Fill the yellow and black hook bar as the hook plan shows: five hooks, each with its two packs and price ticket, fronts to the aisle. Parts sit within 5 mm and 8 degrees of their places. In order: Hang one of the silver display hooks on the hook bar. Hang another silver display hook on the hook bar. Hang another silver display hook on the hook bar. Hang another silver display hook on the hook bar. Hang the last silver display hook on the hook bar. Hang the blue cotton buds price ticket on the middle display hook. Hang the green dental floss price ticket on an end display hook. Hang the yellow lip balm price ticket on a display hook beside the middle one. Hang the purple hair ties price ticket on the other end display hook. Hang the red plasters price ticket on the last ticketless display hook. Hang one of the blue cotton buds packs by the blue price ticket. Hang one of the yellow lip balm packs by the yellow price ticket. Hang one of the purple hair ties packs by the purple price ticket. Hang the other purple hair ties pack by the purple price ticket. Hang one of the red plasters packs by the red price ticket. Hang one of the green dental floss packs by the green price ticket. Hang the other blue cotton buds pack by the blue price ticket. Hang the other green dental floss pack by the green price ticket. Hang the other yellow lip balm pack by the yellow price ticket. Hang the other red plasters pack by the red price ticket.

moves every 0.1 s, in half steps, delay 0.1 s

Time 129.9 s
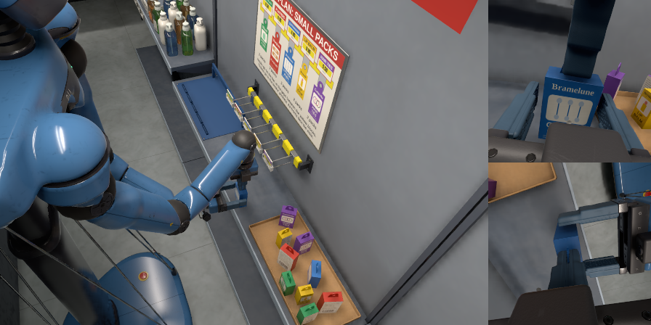C549 R513765454500600501404501472002e464718392 L515773455596499527527500404074e394730457

hold
hold
hold
hold
hold
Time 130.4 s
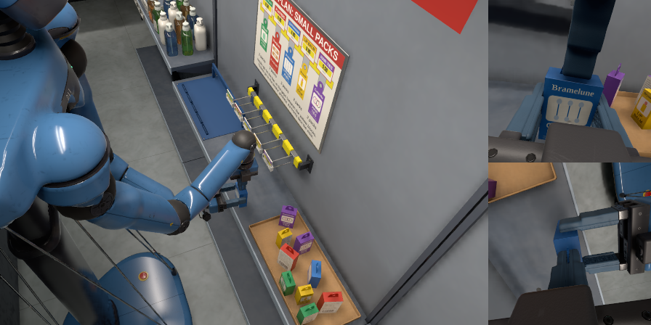C549 R513765454500600501404501472002e464718392 L515773455596499527527500404057e394730457

R500500500500500500520
L500500500500500500495
hold
hold
hold
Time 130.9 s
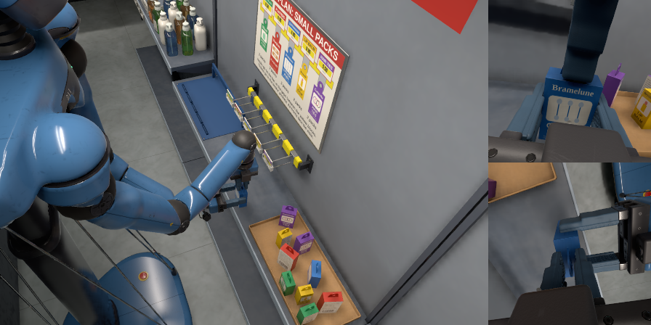C549 R513765454500600501404501472022e464718392 L515773455596499527527500404057e394730457

hold
R501494497
R503486492
R506474483
R512462471
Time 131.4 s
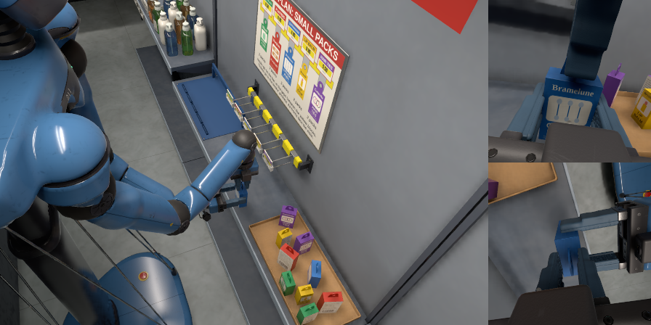C549 R514763454501600501404501472022e464718391 L515773455596499527527500404056e394730457

R519464456 L499496507
R527476439503500497500 L499490518500498500500
R535488426504492494500 L497480540500496500500
R537498416502478495500 L496468564500492500500
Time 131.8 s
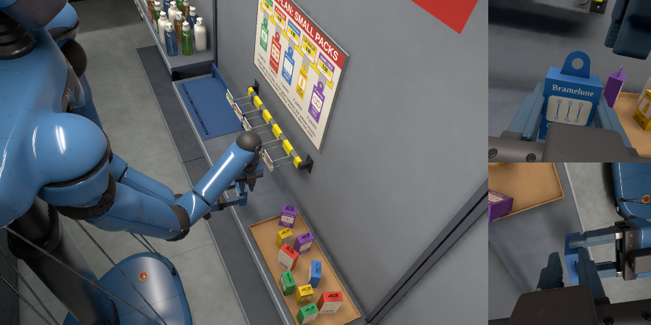C549 R518756444502600502404502472022e464720387 L515773457596499528528500404056e393730457

R542504418500470496500 L495460578500492500500
R548506427499466498500 L495458584500492500500
R560510441496466502500 L497458588497490499500
R575516461491466506500 L497458588497490499500
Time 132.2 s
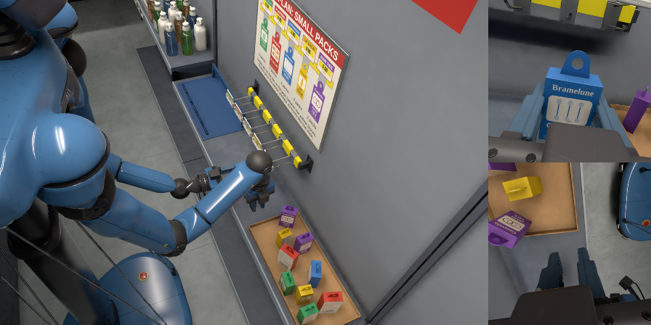C549 R527757426504600504412505453022e464722378 L514764473595500533533500405056e387729457

R584520473491466506500 L499464582500492500500
R586522478497468503500 L500474575500494500500
R573518483498468501500 L502482559500496500500
R549510489499466498500 L501488539
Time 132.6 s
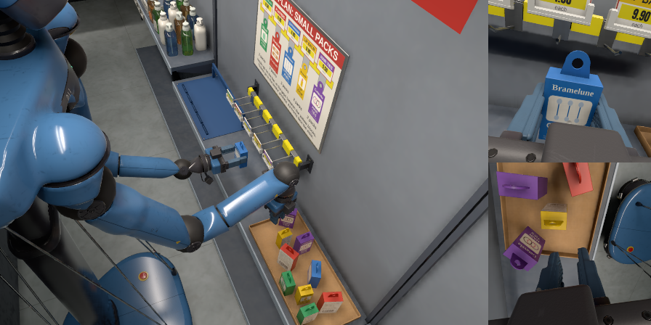C549 R545761419499600500427500432022e477717379 L514757491593500538538499407056e386729455

R526504494501452497500 L499494520
R510500498501426497500 L499498507
R500500500500410500500
R498500501500404500500
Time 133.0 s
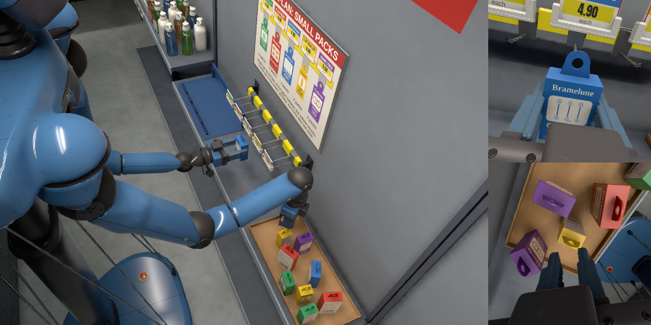C549 R552763417500600500459500409022e482714380 L515756497592500539539500408056e388729454

R501500502500404500500
R500500500500404500500
R500498500500426500500
R500498500500466500500
